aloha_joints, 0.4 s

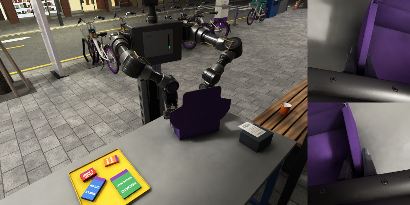R joints 85 4 -124 93 -58 -34 3, 553 -78 31, 46 -4 -89, -8 -100 0, 16. L joints 83 22 -121 98 -47 -36 -24, 572 163 30, 45 -3 -89, -8 -100 0, 9. Torso joints 773. Base. Camera 1381 -476 747, -82 27 -50, 35 94 -7
[1.448, 0.379, -2.104, 1.707, -0.821, -0.627, -0.422, 0.08, 1.476, 0.071, -2.156, 1.622, -1.010, -0.598, 0.060, 0.15, 0.773, 0.000, 0.000, 0.000]

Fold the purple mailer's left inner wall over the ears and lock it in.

[1.447, 0.380, -2.105, 1.712, -0.811, -0.644, -0.424, 0.23, 1.475, 0.068, -2.160, 1.629, -1.010, -0.616, 0.066, 0.23, 0.774, 0.000, 0.000, 0.000]
